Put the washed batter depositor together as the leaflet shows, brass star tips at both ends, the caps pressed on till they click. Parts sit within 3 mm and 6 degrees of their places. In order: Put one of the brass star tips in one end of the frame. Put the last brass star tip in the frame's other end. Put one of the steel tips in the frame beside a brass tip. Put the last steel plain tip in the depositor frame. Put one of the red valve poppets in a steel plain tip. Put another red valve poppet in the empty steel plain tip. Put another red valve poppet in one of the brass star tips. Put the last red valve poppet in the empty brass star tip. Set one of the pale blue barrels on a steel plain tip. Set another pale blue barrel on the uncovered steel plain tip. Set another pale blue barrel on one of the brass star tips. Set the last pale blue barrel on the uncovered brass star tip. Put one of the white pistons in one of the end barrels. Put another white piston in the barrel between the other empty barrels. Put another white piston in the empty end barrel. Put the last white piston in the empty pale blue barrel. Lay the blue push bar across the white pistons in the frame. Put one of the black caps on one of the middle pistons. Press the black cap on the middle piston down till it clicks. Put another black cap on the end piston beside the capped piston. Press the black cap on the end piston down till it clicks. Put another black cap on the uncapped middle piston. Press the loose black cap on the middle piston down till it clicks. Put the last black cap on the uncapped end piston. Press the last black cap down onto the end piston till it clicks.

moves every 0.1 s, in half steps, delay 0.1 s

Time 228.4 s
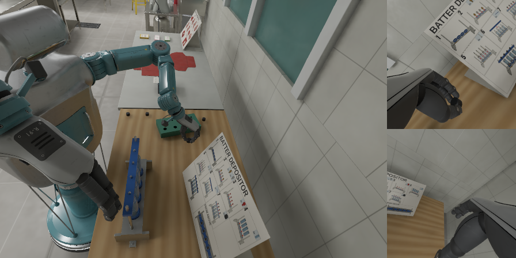C543 R464577292500600500591500460096t515488623i521606624m504606625e398584286 L510676418500600499400500506014t515468624i524440625m506439626e471608489

L439462415e529476424
L441460415e525474416
L439462413e521474411
L439462413e516476406
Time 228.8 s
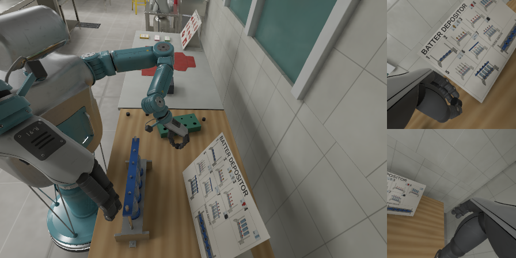C543 R463577292500600500591500460096t515488623i521606624m504606625e398584286 L498668400500600499400500506014t515468624i524440625m506439626e477602473

L441462413e509474404
L441462413
L441462413
L439464413
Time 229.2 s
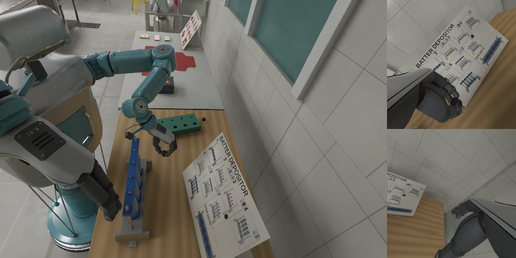C543 R463577292500600500591500460096t515488623i521606624m504606625e398584286 L485660382500600500400500506014t515468624i524440625m506439626e479597453

L439464413e478476398
L437468416
L437470416
L441478427
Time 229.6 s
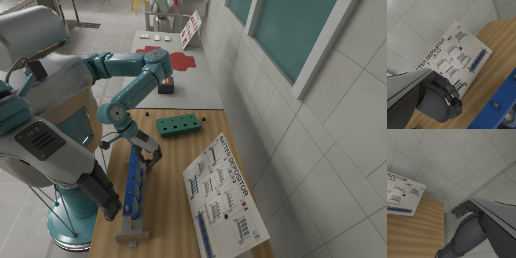C543 R464577292500600500591500460096t515488623i521606624m504606625e398584286 L472652363500600500400500506014t515468624i524440625m506439626e475593432

L452486445
L466494466
Lt502488497m500507497
L497500497
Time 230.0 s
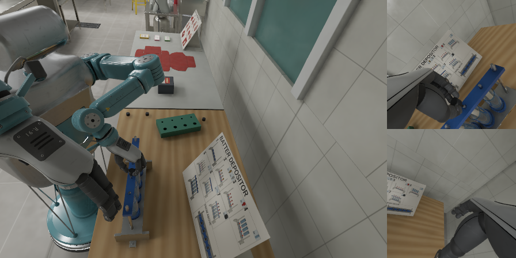C543 R463577292500600500591500460096t515488623i521606624m504606625e398584286 L462649351500600500400500506014t515468624i524440625m506439626e469592418

hold
hold
hold
hold
L500502500
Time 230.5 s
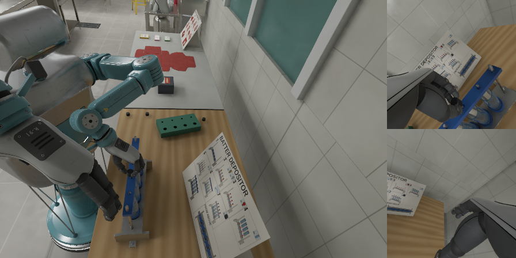C543 R463577292500600500591500460096t515488623i521606624m504606625e398584286 L461649351500600500400500506014t515469624i524440625m506439626e469592417

L500508500
L500512500
L502512501
L502510501
